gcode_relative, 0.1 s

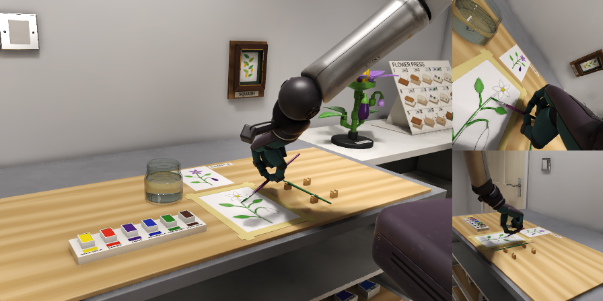R 495 197 46, 11 -25 -96, 94 33 2, 0, tips 17 37 106, 19 53 109, 7 44 65, -10 42 58, -21 40 53. Base. Camera -306 469 359, 94 -20 -28, -19 -98 4

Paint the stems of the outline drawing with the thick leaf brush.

G91 G1 X4.1 Y0.1 Z0.0 A0.0 B0.0 C0.0 S0.5
